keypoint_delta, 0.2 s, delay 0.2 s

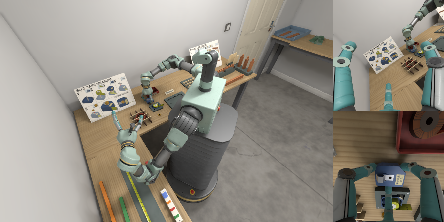R -200 954 1058, 0 100 0, 100 0 8, 60, tips 0 -37 146, 33 19 146, -34 19 146. L -234 606 504, -25 7 97, 97 -3 25, 142, tips 0 82 147, 71 -41 147, -71 -41 147. Base. Camera 979, -2 73 69, 100 3 0

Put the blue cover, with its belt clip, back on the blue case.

R517453480515500500485500497t500513496i483490494m517490495 L500500500500500500501500500 B500500500
